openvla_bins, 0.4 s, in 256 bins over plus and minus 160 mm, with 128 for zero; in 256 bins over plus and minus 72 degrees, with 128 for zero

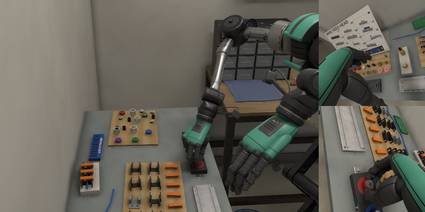R 132 185 1347, 0 89 46, -58 37 -72, 17, tips 14 30 124, 24 63 125, 6 62 125, -11 42 56, -22 42 51. L 196 142 815, 0 88 47, 90 -21 39, 96, tips 15 12 123, 21 -106 124, 4 -106 125, -13 -107 122, -28 -104 102. Base. Camera 827, 0 -89 -47

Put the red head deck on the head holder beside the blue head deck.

129 128 128 128 182 156 6 128 128 128 128 128 128 128 128 128 128 128 128 128 128 128 128 128 128 128 128 128 255 128 128 128 128 128 128 128 128 128 128 128 128 128 128 128 128 128 128
